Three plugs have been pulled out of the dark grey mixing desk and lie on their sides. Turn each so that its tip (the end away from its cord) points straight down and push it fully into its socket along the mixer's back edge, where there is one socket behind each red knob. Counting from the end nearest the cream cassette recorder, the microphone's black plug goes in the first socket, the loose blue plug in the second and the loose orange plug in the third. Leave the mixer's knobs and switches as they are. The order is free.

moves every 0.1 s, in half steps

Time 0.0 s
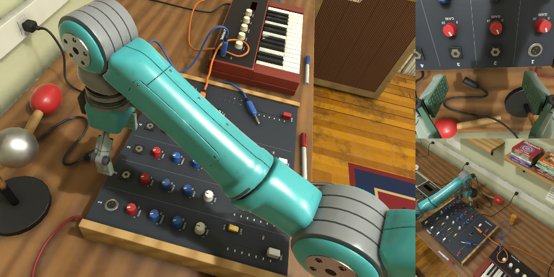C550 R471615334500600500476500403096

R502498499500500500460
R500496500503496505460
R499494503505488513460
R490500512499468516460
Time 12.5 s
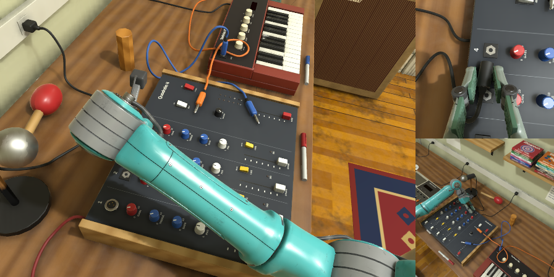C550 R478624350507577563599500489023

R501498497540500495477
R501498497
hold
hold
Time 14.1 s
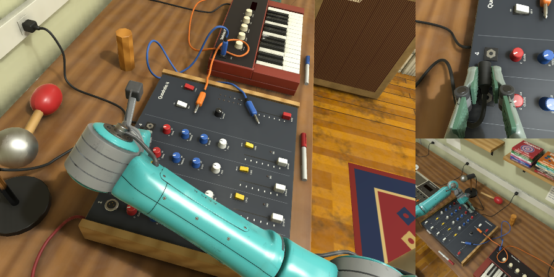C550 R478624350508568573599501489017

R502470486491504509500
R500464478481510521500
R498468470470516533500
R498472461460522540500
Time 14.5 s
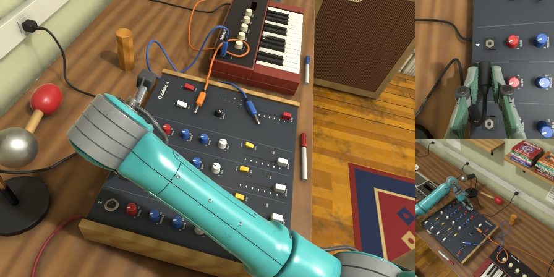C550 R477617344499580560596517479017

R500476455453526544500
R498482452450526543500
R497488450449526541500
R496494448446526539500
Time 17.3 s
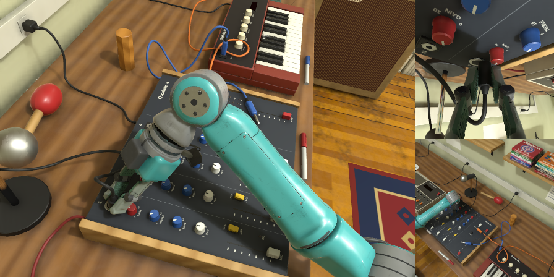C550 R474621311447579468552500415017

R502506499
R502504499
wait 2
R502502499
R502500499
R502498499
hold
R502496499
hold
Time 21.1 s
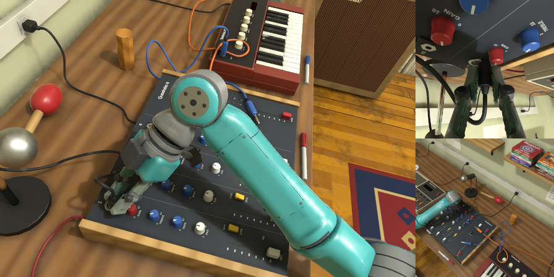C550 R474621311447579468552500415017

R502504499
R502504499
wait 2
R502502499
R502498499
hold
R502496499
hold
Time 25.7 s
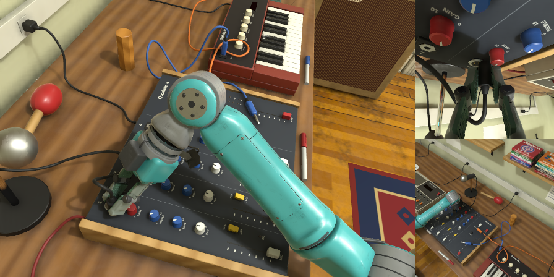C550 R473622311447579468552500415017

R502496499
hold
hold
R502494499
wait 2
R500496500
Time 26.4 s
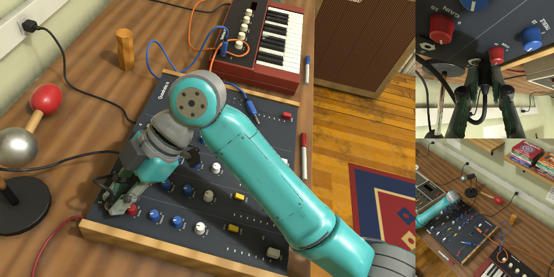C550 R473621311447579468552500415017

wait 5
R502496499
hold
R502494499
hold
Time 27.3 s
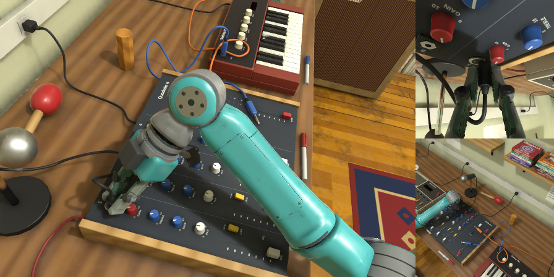C550 R473621311447579468552500415017

hold
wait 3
R502492499
R502488499
R502490499
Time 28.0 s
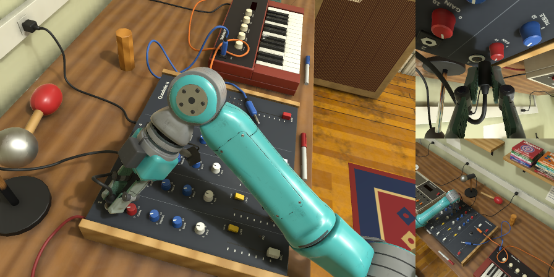C550 R473620311447579468552500415017

hold
hold
R504502500
R507508501
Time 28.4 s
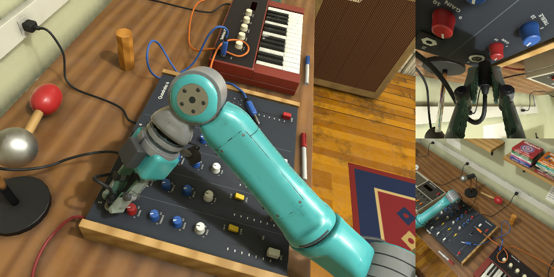C550 R473620311447579468552500415017

R507510501
R504508500
R502504499
R500502500
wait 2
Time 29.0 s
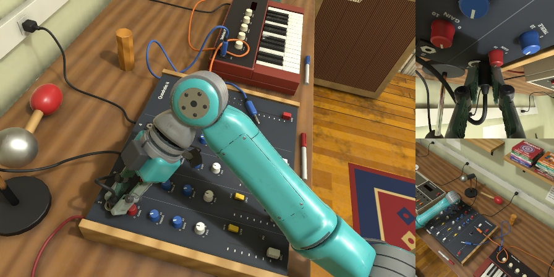C550 R474622311447579468552500415017

R502500499
R502498499
hold
R502496499
hold
hold
R502494499
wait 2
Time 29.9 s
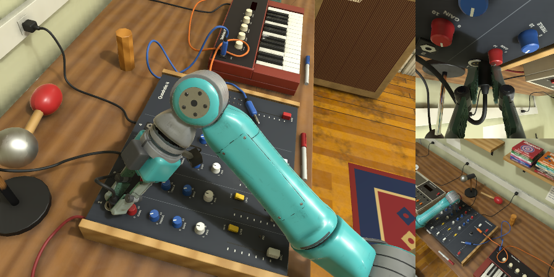C550 R474621311447579468552500415017

R502496499
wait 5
R502496499
hold
R500494500
hold
R502496499
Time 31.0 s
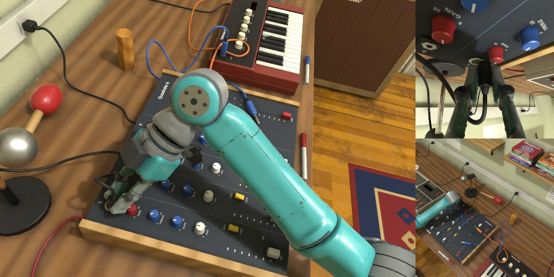C550 R474621311447579468552500415017

hold
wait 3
R502492499
R502488499
R502490499
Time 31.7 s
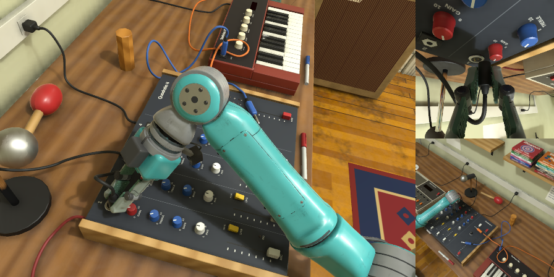C550 R474619311447579468552500415017

hold
hold
R497500504
R492502506
R491502509
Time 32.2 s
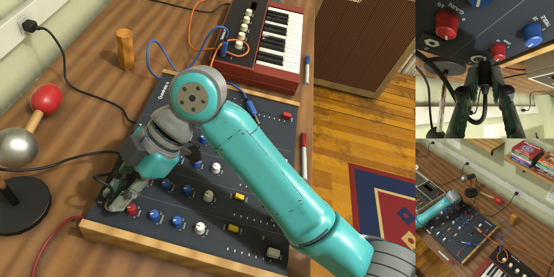C550 R473620312447579468552500415017

R493502508501500502500
R496504506
R501504502
R502504499
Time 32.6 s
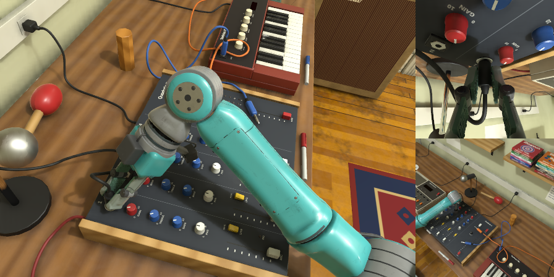C550 R472621313447579468552500415017

R502502499
R502500499
hold
hold
hold
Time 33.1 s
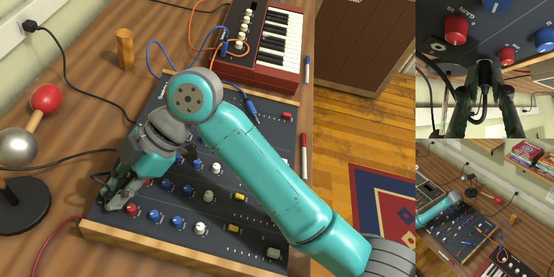C550 R472622313447579468552501415017

R502498499
hold
R502496499
hold
hold
R502494499
hold
R502492499
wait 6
R502496499
R502498499498500501514
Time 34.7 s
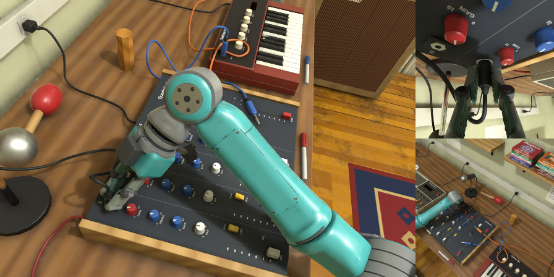C550 R472622313447579468552501415017

hold
hold
hold
hold
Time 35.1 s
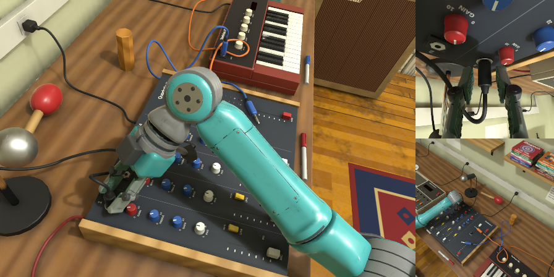C550 R471622313447578468552500415031

hold
hold
hold
R512488505
R521476514
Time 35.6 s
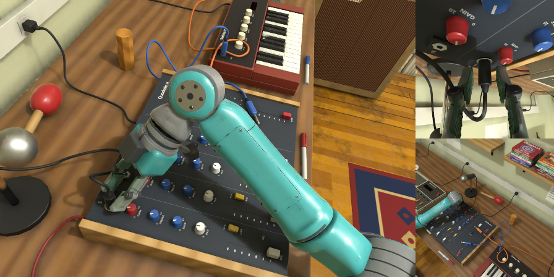C550 R473620314447578468552500415031

R531466531
R540460545496506497500
R548460561480526488500
R550466569464546478500
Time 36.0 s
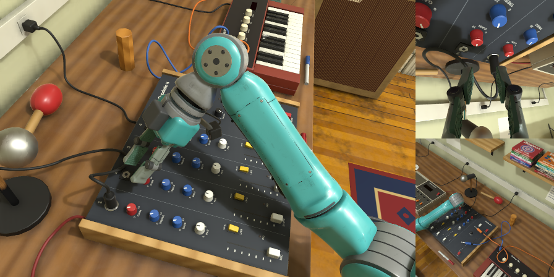C550 R482613326447578467539488409031

R549474571458556474500
R547478571457560472505
R543484568454562472500
R539486568454564472500
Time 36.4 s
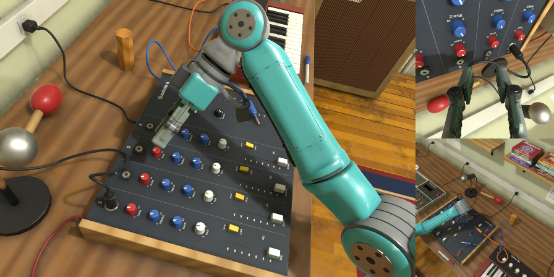C550 R492609341448578465490453412031

R537488564453564470500
R534490563452564468500
R532494563452562466500
R530494563452562466500
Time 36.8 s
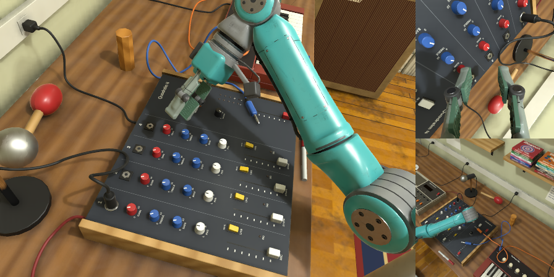C550 R499607356449577461441436451036

R529494562452562466500
R529498562451562464500
R526500561451562464500
R523502560452560462500
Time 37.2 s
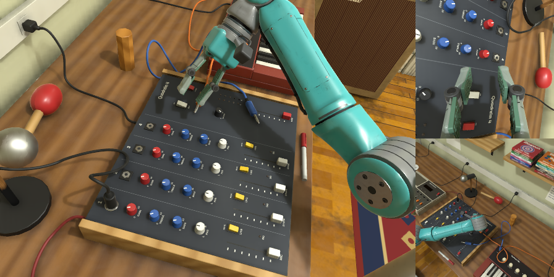C550 R504608370450574455415448509036

R523506558451558460500
R521508554451556460500
R519510546455550464500
R514512538462540470500
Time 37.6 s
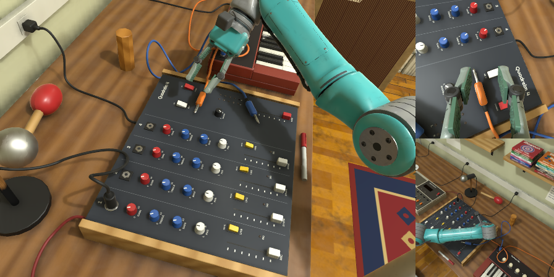C550 R508611381452571448418486555036

R510516529475526477500
R507518519486512485500
R504512507494504492500
R503500501
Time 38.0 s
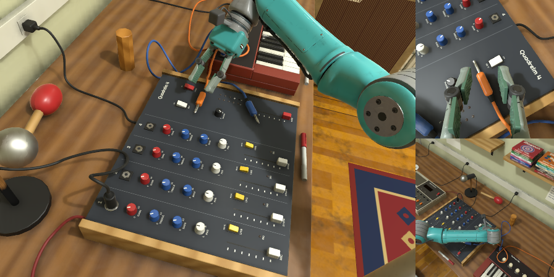C550 R509614385455569444422500563036

hold
hold
R502508499
R504520500
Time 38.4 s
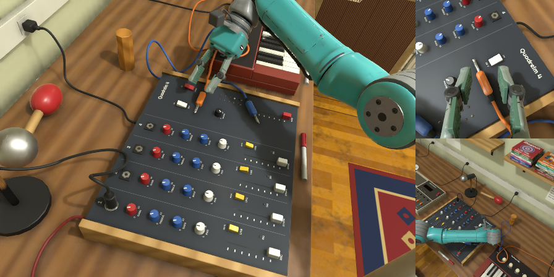C550 R509616385455570444422500563036

R505528502
R505530502
R504528500
R504522498
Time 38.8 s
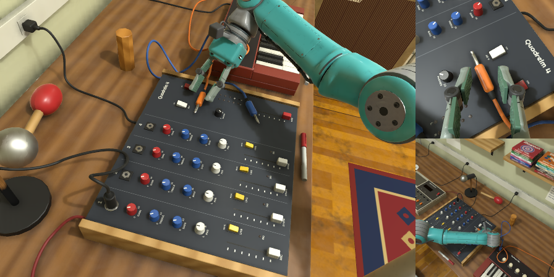C550 R510623386455570444422500563036

R502514499
R502506499
hold
R501498497
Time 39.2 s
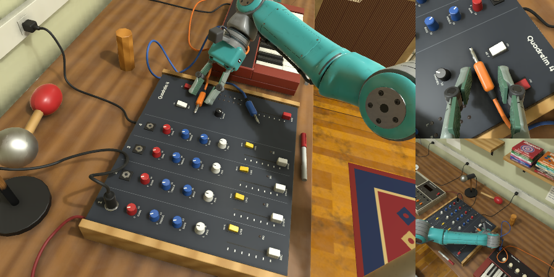C550 R510624386455570444422500563036

R501498497500500500464
hold
hold
hold
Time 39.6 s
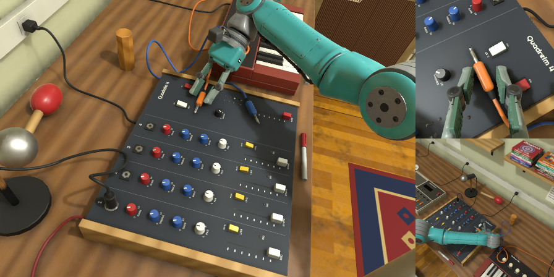C550 R510624386455569444422500563031

hold
hold
hold
hold
R501476497504500503500
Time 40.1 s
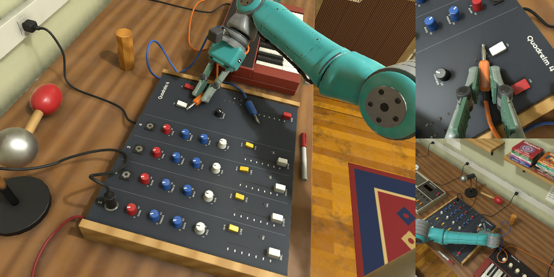C550 R510624386455570444422500563014

R501452497507500505500
R501428497513500512500
R500412496520500517500
R497394495524498521500
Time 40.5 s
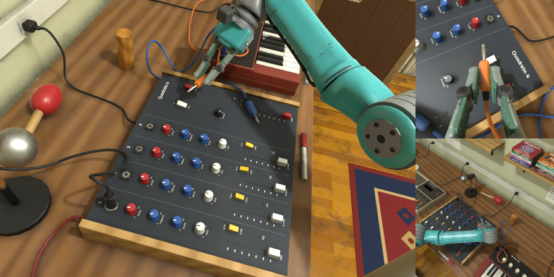C550 R510608386448572454423484562014

R493382490522494522500
R480382474522490521500
R468394454520488521500
R457424428514486520500
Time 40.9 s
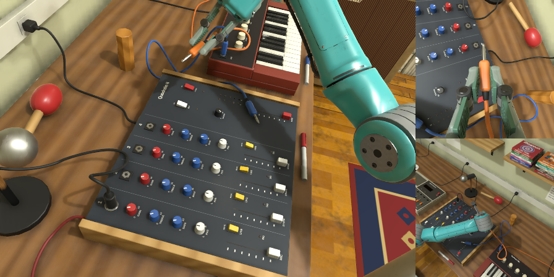C550 R506587381441570461423465554014

R451460406511486517500
R450502404505486511500
R454532413502484508500
R460552430497486504500
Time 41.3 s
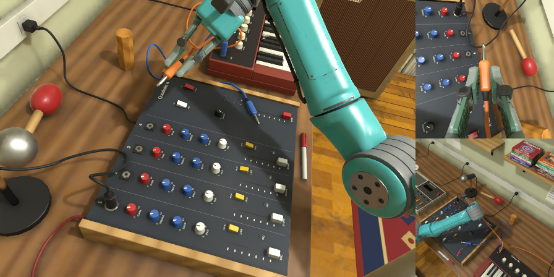C550 R495586361439567458422455543014

R465562444496488500500
R469564453496488496500
R474562457494490492500
R476562456491490491500
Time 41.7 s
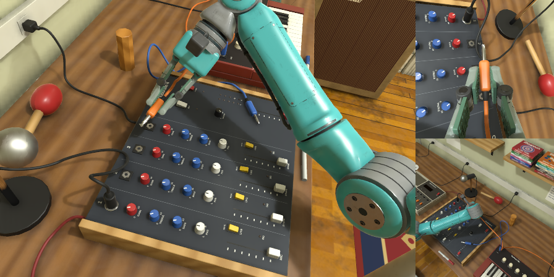C550 R487602350446567449416461537014

R477558454490490489500
R479550446491490487500
R486540437491490487500
R491530428492492488500
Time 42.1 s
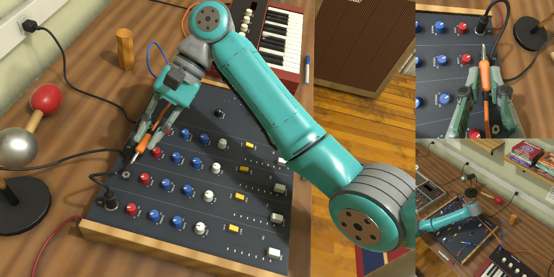C550 R483613337456567440410471533014

R494518425495492494500
R495508428504490504500
R494500440518486518500
R495494469539476532500
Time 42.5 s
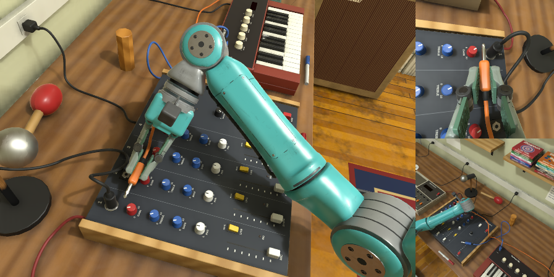C550 R481615323457570443410462522014

R497486499556466544500
R499484521563462545500
R498484528566462543500
R500486531569460539500
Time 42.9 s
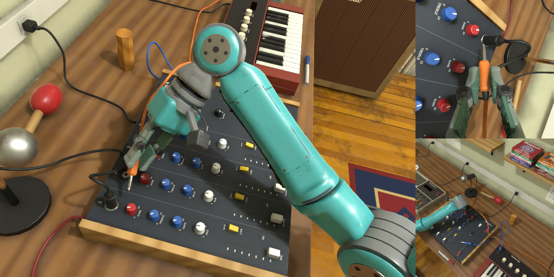C550 R481612328446576464429436472014

R502488535571458534500
R501490538573458528500
R502492539575460525500
R502494539577460519500
